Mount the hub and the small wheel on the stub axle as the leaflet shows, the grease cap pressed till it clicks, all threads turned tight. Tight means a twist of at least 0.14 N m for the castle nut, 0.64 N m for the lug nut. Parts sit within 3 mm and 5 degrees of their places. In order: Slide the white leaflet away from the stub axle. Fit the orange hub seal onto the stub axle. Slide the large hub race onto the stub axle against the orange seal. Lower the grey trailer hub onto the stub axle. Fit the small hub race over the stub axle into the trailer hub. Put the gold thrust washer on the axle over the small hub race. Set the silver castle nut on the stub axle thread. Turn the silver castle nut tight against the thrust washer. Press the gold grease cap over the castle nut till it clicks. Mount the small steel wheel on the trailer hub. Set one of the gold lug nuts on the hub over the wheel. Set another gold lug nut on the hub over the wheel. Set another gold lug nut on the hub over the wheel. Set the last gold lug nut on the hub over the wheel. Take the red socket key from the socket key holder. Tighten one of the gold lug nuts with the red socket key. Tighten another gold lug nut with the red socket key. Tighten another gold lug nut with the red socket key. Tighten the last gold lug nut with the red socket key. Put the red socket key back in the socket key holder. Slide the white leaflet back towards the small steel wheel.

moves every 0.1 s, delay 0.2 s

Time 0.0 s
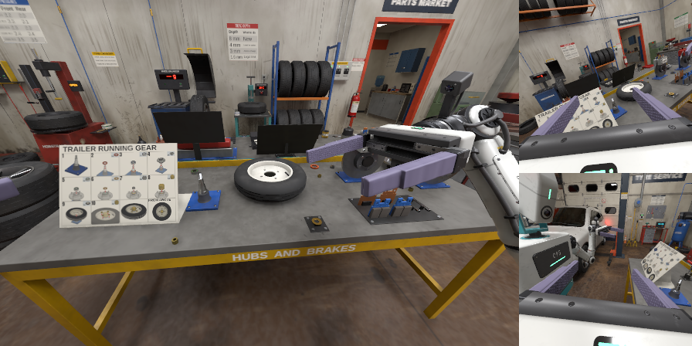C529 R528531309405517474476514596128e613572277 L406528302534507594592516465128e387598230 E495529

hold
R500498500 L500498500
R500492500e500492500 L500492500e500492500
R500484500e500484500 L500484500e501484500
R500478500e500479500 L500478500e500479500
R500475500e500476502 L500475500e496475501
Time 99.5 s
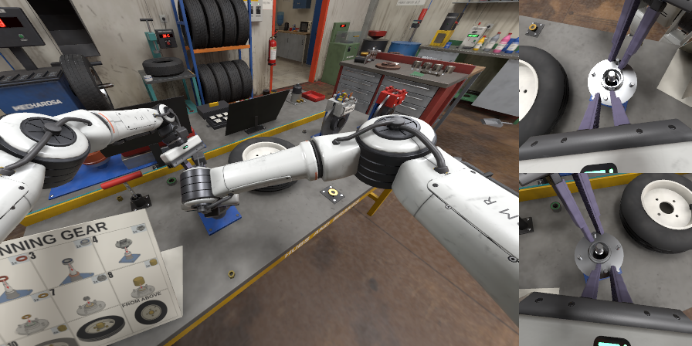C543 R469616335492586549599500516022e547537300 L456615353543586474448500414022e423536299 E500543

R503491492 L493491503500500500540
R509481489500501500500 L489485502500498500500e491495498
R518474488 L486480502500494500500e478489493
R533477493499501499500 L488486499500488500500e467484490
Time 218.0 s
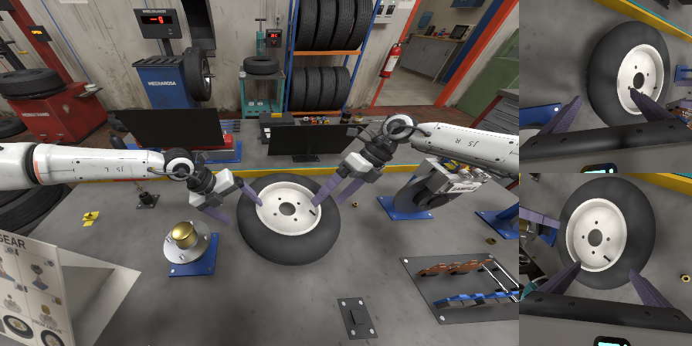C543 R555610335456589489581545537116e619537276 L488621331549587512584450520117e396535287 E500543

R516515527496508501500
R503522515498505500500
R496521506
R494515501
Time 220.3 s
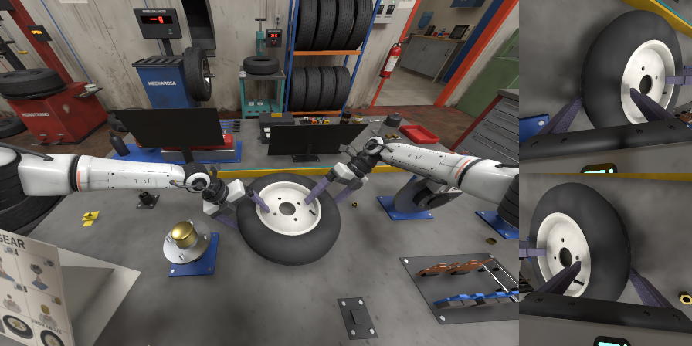C543 R556632348451586489584550520116e605550286 L495632333548587512584450521117e403542291 E500543

R500500500500500500460 L500500500500500500460
R500500500500500500460 L500500500500500500460
hold
R499499500500500500460 L503498501500500499460
R493495499500499501460 L505496501501500499490
R493495499500500501490 L505496501501500499490
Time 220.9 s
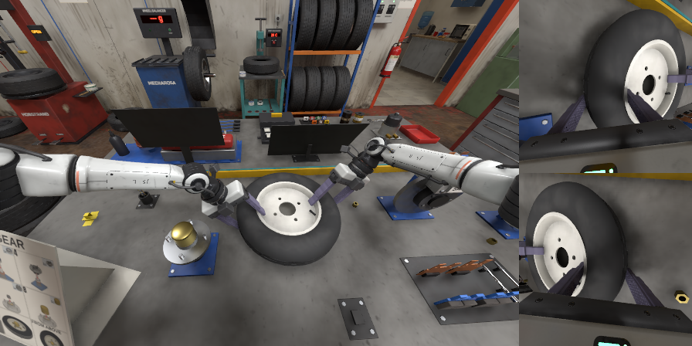C543 R557633348452587489585549520092e605550286 L493633332547587512585451521093e402542290 E500543

R493495499500500501490 L506496501500500499490
R493495499500500501490
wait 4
R491491498 L508492502
R488487498 L511488502
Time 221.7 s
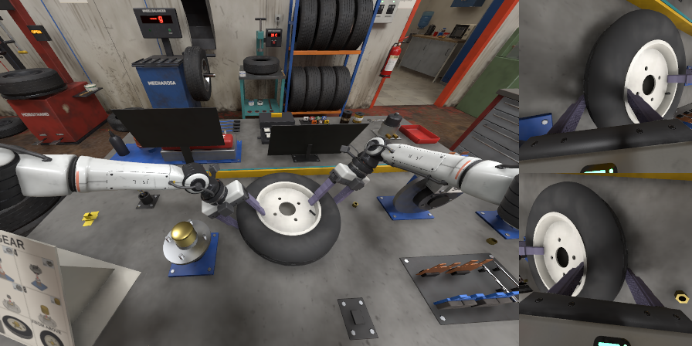C543 R557634348452587489585549520092e605550286 L493633332548587512585451521093e402542291 E500543

R488480498 L511481502
R487472499 L511472503501500499500
R484462498 L508462503
R482456495501500502500 L505455502502501499500e498476498
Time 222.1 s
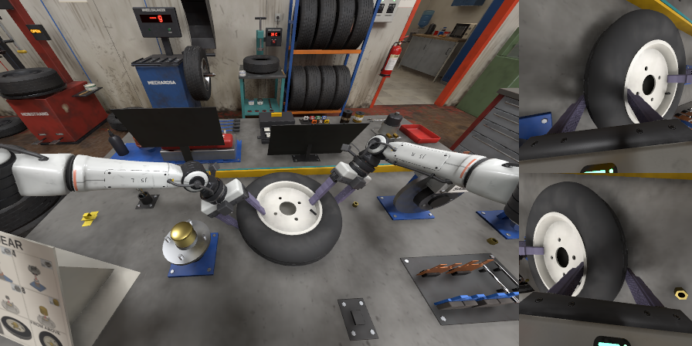C543 R558630347452587488585549519092e607547285 L493630332548587511584451521093e401540290 E500543

R478452492501502502500 L501451502502503499500
R475451489501503502500 L497450501501504500500
R473452487501504502500 L495451500501505499500
R472452486501504502500 L494452500502505499500
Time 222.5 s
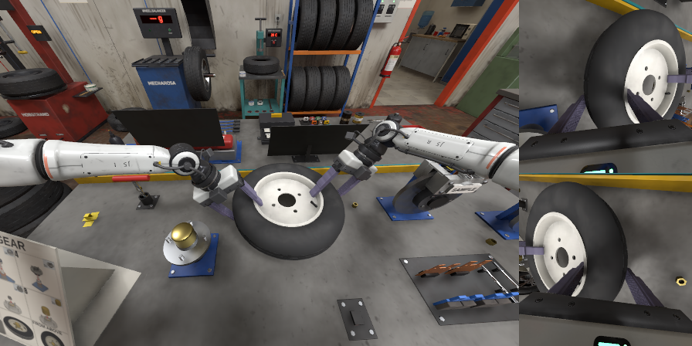C543 R555617345452587490586549516092e611542283 L490617332549587509585451518093e398535288 E500543

R468455485501504502500 L491454498502505499500
R464458483501504502500 L487457496502505499500
R460463480501504502500 L482463493502505499500
R456468478501505502500 L479468491502505499500
